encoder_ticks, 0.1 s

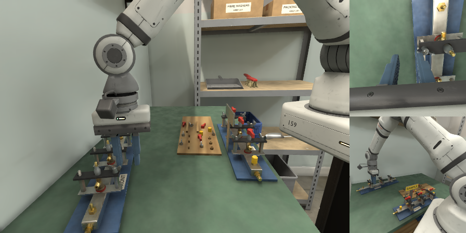R joints 1 47 90 0 43 -82, 659 -7 102, 0 0 -100, 99 -14 0, 28. Torso joints 601. Base. Camera 643 373 320, -23 -92 -31, -97 25 -3
2055,2579,3071,2044,2541,1114,28,601,0,0,2048

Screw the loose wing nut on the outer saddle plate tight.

2034,2585,3058,2045,2549,1133,27,601,0,0,2048
